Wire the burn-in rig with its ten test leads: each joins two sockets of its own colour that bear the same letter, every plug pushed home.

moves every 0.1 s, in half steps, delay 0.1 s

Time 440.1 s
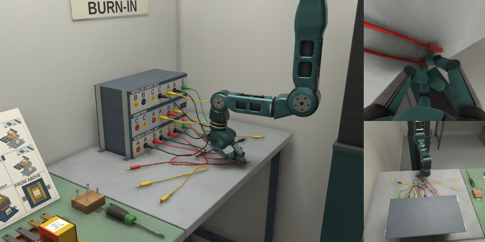C520 R551650546554584508583446513019t500530606i510506650m489506650e593583515

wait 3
R500492500
R496482497500496500500
R486472485501478497500
R475464472501460497500
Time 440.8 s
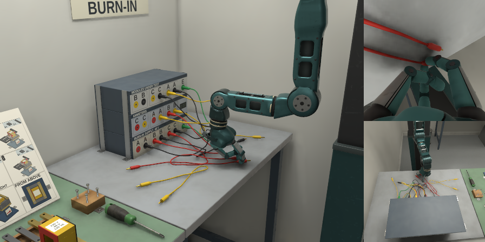C520 R550648546554584509583446514019t500530606i510506650m489506650e594583515

R468462467503452496500
R466462468502452495500
R463466467501452493500
R462474465503454492500
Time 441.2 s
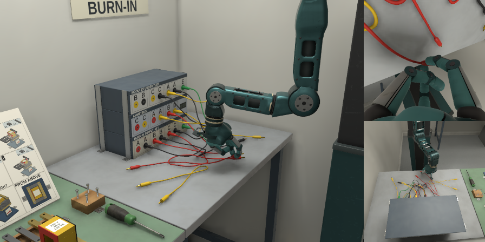C520 R544640540550582528572443539019t500529606i510506650m489506650e592584517

R459478462505454493500
R459482462507454492500
R458484465508452494500
R458486470506452495500
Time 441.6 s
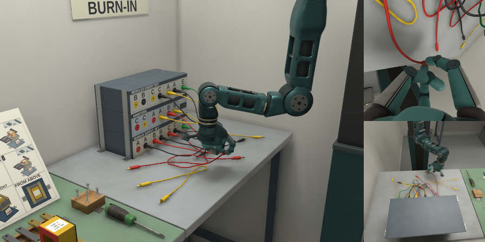C520 R535635532541578548550437559019t500530606i510506650m489506650e586584517

R460492473504454496500
R459496476504454498500
R459500480500452500500
R458500483498452501500
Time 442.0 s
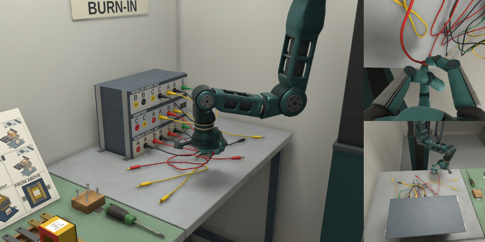C520 R525633526522574564524433570019t500530606i510506650m489506650e581583516

R455500487498452501500
R453502490500452500500
R453504495500452500500
R452504502500452500500
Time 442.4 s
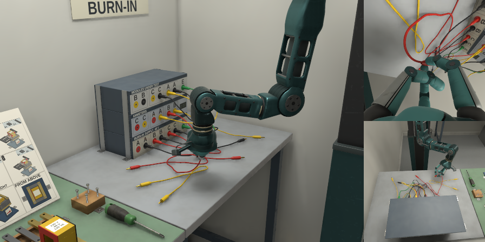C520 R514633523498574567497433574019t500530606i510506650m489506650e579583515

R451504513500450500500
R453504526500450500500
R452508538497452499500
R450512547495452498500
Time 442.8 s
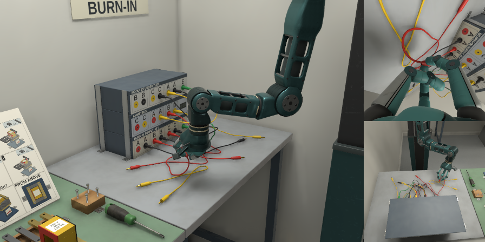C520 R503634526473574561470433568019t500530606i510506650m489506650e578583515

R447514551495454498500
R443518551496460496500
R440520550495464494500
R440520550494468492500
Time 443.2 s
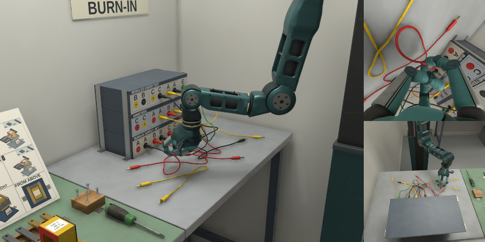C520 R491637536457577546448437557019t500529606i510506650m489506650e572582518

R442518554493474490500
R446518556493478490500
R445516555494486492500
R446512547496494496500
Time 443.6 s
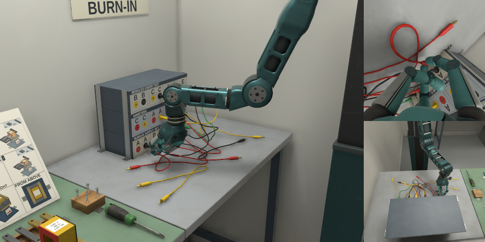C520 R478642548454583533433444548019t500530606i510506650m489506650e557577524

R465506529499498498500
hold
hold
hold
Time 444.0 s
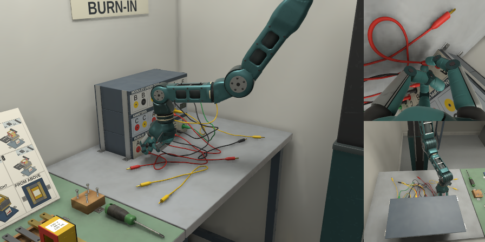C520 R470644554455584530430446546019t500530606i510506650m489506650e547572529

hold
hold
R495500503499502498500
R491500504498506496500
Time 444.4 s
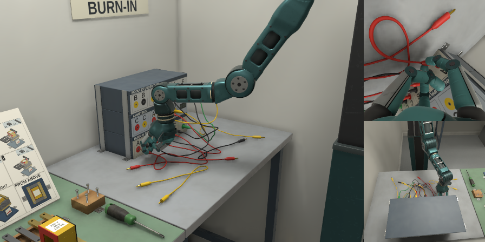C520 R471644554455584530430446546019t500530606i510506650m489506650e547572529

R493498504
R498500501499502498500
R500500500
hold
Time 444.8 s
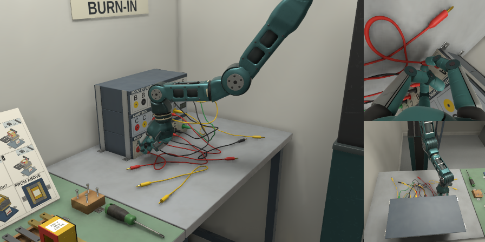C520 R469644555457585530430448549019t500530606i510506650m489506650e544570529

hold
hold
R496500502
R495500503
hold
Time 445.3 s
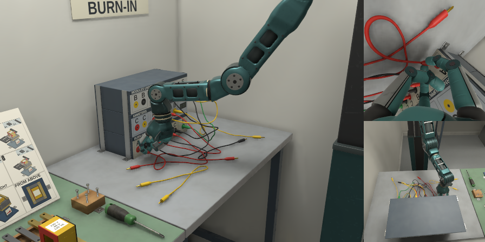C520 R469644555458585530430448549019t500529606i510506650m489506650e543570530

R499498503
R499498503
R496500502
hold
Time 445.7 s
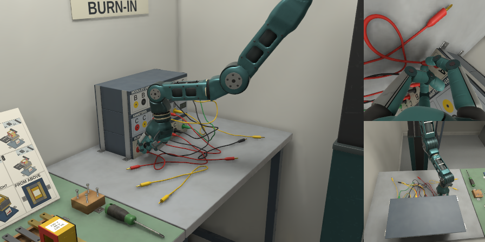C520 R469643555458585530430448549019t500530606i510506650m489506650e543569530

hold
R498500501
hold
hold
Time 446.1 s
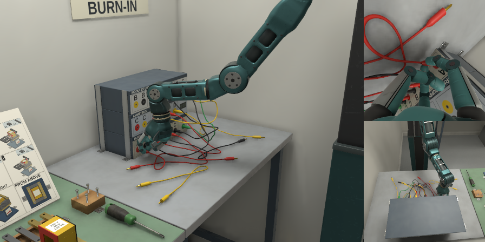C520 R468644556458585530430448549019t500530606i510506650m489506650e542569530

hold
R498500501
R496500504
R494500505
R492500506
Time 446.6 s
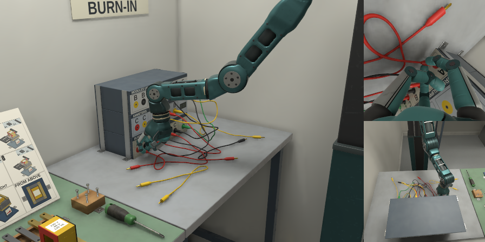C520 R468644556458585530430448549019t500530606i510506650m489506650e541568530

R490500507
R487500509
hold
hold
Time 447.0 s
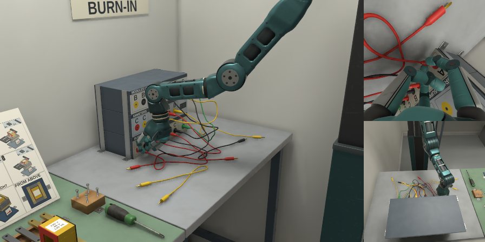C520 R467644556458586530430448549019t500530606i510506650m489506650e540567531

R495498503
hold
Ri496498496m503498497
Ri511506498m489507499
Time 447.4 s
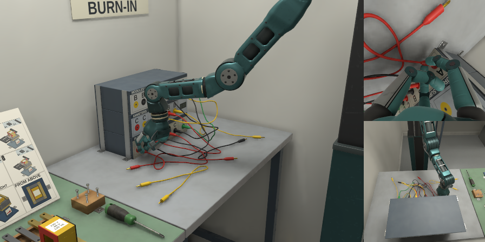C520 R467644557458586530430448549019t500530606i510506650m489506650e539567531

Rm489506498
Ri512507499m489507499
Ri504502503m497502502
Ri499499504m502499503
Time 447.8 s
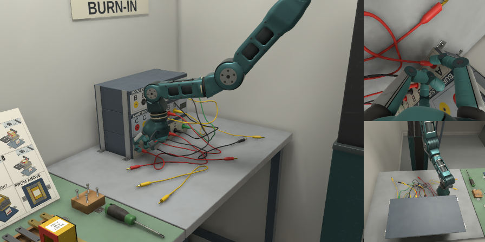C520 R466644557458585530430448549034t500530606i520511647m480512648e539567531

Ri496498504m504497504
Rm504498502
hold
hold
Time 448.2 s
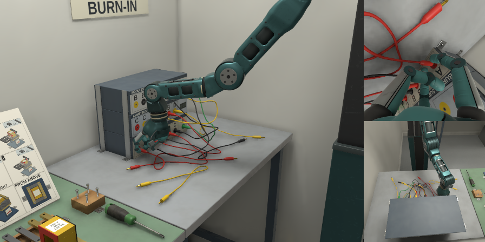C520 R466644557457585530430448549032t500530606i518511652m481511652e539567531

R507504496504500507500
R514506493509498513500
R518508491511498517500
R515506490510500515500
